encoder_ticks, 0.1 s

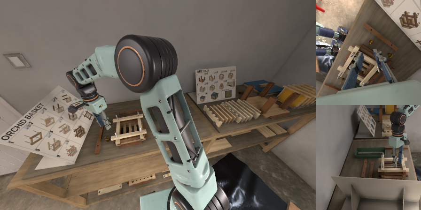R joints -24 28 20 88 -10 67 85, 442 324 169, -1 -1 -100, 63 77 -1, 38. Torso joints 303. Base. Camera 3 116 630, 75 -17 -64, -22 -98 0
1774,2368,2272,3044,1934,2805,3016,38,303,0,0,2048

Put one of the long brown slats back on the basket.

1754,2464,2306,2953,1882,2808,2844,38,303,0,0,2048
